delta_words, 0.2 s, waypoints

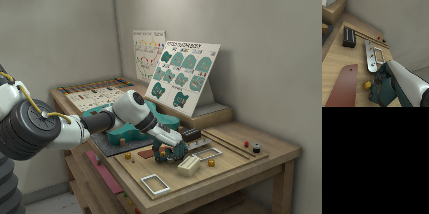R 1 429 798, 0 100 0, 100 0 -2, 10, tips 17 28 106, 18 63 108, 7 43 74, -10 40 66, -21 39 60. Base. Camera 1272, -2 30 95, 100 7 0

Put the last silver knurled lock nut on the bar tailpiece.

R down 1 tipaway 0 close 5t500503499i500498499m500500498r500500498l501500498 B500500500
